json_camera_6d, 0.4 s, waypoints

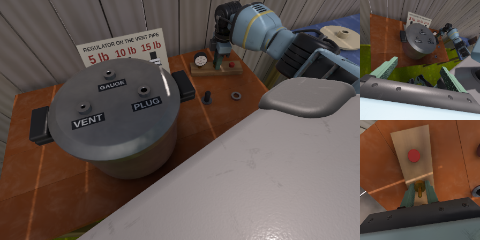R 163 -248 759, -1 54 84, 11 83 -54, 26. L -280 112 2, 24 -26 94, 95 -14 -28, 110. Base. Head -36 57. Camera 540, 0 -54 -84
{"right": {"position": [0.163, -0.248, 0.759], "rotation": [0.993, -0.090, 0.072, 0.114, 0.835, -0.539], "gripper": 0.026}, "left": {"position": [-0.280, 0.112, 0.002], "rotation": [-0.202, -0.955, -0.215, 0.951, -0.139, -0.278], "gripper": 0.110}, "base": [0.000, 0.000, 0.000], "head": [-0.633, 1.001]}

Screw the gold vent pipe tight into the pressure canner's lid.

{"right": {"position": [0.161, -0.259, 0.741], "rotation": [0.991, -0.104, 0.081, 0.131, 0.833, -0.538], "gripper": 0.000}, "left": {"position": [-0.280, 0.112, 0.002], "rotation": [-0.202, -0.955, -0.215, 0.951, -0.139, -0.278], "gripper": 0.110}, "base": [0.000, 0.000, 0.000], "head": [-0.631, 1.001]}
